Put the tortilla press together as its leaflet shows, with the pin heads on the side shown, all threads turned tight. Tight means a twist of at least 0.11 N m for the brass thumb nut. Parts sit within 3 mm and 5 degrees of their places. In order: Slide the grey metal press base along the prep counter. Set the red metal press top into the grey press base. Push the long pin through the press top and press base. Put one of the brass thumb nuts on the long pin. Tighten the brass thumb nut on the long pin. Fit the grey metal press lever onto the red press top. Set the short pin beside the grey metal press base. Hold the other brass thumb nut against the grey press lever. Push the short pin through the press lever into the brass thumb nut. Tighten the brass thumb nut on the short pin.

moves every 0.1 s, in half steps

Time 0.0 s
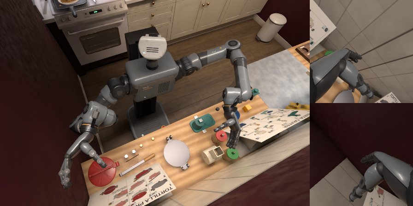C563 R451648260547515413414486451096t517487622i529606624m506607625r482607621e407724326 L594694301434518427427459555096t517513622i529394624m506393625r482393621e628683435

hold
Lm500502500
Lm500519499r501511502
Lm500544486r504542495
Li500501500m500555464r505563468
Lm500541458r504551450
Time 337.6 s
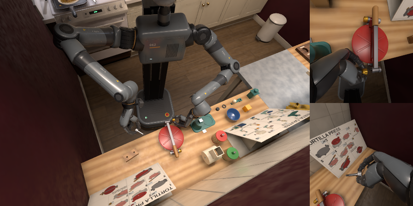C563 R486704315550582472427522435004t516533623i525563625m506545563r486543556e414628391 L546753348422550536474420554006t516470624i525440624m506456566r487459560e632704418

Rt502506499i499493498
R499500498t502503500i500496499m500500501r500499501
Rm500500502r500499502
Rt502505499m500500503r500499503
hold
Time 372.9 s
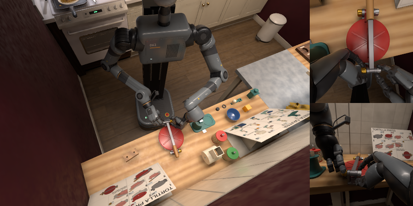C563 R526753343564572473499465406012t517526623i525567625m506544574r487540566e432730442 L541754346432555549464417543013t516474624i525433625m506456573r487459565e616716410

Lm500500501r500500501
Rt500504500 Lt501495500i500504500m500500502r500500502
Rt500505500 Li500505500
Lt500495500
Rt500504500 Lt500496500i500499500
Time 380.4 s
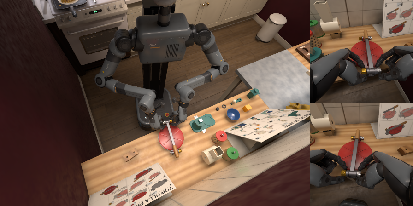C563 R525753342550583523498527404011t515529623i525568625m506545564r487542557e429724404 L540754347442582503455465582010t516471624i525434625m506456564r487458557e623720430

R498500511415500476500i500498500m500500506r500498506 L503502490584500519500t501503500i500501500m500500504r500501503
R500500513415500476500m500500506r500498506 L501502492583500521500i500499500m500500506r500501505
R501500514420498477500t501499500m500500506r500499505 L501504492579500519500m500501507r500501506
R501502514445498483500m500499505 L501502494555500514500m500500506r500500505
R503504510475498494500m500499504r500500502 L502500499525500506500r500500503
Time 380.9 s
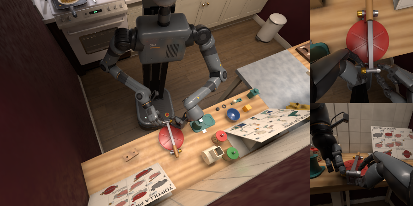C563 R525753343563573474499466406012t517526623i525567625m506544573r487540566e430729440 L540754347432555548464417544012t517474624i525433625m506457572r487460564e616717411

hold
hold
Rt500501500i500499500 L499500498499500498500t500499500i500499500m500500502r500500502
Rt500505500i499495500 Lt500495500
hold
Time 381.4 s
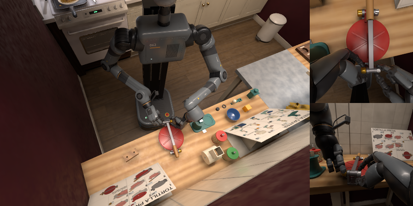C563 R526753343564572473500465406009t517529623i525565625m506544575r487540566e432730442 L540753346432555548464417543010t517471624i525432625m506456575r487460567e615717410

Rt500504500i500500499 L501502502t500495500
Rt500504500i500501499 Lt500496500
Rt500504500i500501500 Lt500496500
Rt500504500i500501500 Lt500496500
Rt501502499i500497499 Lt500496500
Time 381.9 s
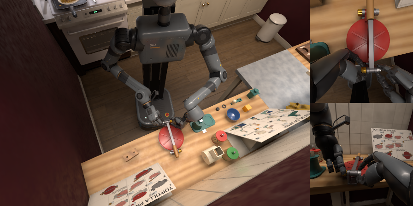C563 R526753343564572473500465406005t517534624i525567625m506544575r487540566e432730442 L540754347432555548464417543005t517466624i525432625m506456575r487460567e615717410

R500500500t501507497i499491497m500500498r500501498 Lt501498499i500503499
Rt502512496i499486496m500500497r500500497 Lt501493497i499508498m500500497r500500498
Rt502513496i499486496m500500497r500500497 Lr500500497
R501496494524500505500m500500497r500500497 L501498502478500494500t501495498i500505499m500500497
R500494490554502512500t501513496m500500497r500500497 L501496504448500487500m500500497r500500497
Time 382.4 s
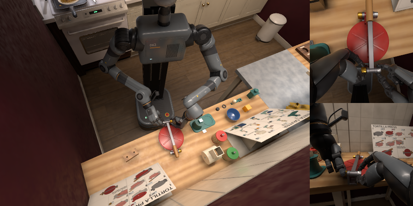C563 R526753342562576481499476403003t516534623i525563624m506544571r487540562e429729437 L541754347434562541462424553003t517465623i525434624m506456572r487460564e616717412

R500498490573500521500m500500497r500500497 L499496506427500482500t501494498i500505499m500500497r500500497
R502500489582498523500t503515495i499489496m500500497r500500497e504476355 L499498508417500479500t501491498i500506499m500500497r500500497e541500572
R503500490584498525500e535484369 L500498510417500479500t501489497i500508498m500500497r500500497
R503502490581498525500m500500497r500501498 L500500510421500481500t501487496i499509497m500500497
R502502489580498523500 L499502508424500482500t501486495i499511496m500500497r500499497e501522582
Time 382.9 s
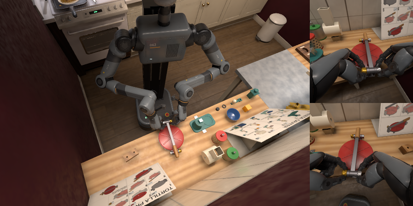C563 R526753341547579540497547412003t516534623i525563624m506544566r487541558e431723402 L540754347447584485454486587003t517465623i525436624m506456567r487459559e624719431

R500504490578500521500m500500497r500501498 L499502508424500482500t501485495m500500497
R500504490576500521500 L499504508424500482500m500499498r500499498e487520572
R501502494558498517500 L499504508442500486500m500499498r500499499
R500502500529498508500m500501499r500501499 L498502504471502494500t503485495r500499499
hold
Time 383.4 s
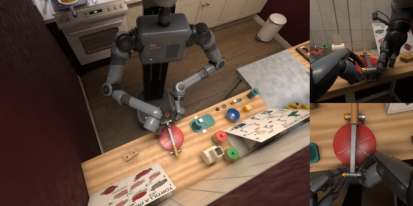C563 R526752340538557573489581443003t515534623i525564624m506544564r487542556e445719384 L540754348456573448455532583003t516465623i525436624m506455563r487458557e622723446

R499502506t503508498i499493498m500501500r500501500 L501498502
Rt503504499i500496499m500500502r500500502
Rm500499504r500499504
hold
Rm500500503r500499503
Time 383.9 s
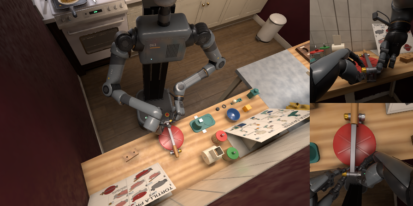C563 R526752340538557573489581443004t516534623i525565624m506544568r487541560e445719384 L540754348456573448455532583003t516465623i525436624m506455563r486457557e622723446

Rm500500502 L501496502
hold
hold
R499502506497500500500t501503499i499497499 L501498502503500500500t502489497i499508498
R499502506490500497500t500501500i500499500 L503496500510500503500t501496499i500503499
R499502508467500492500t500499500i500501500 L504494495532498509500t500501500i500499500
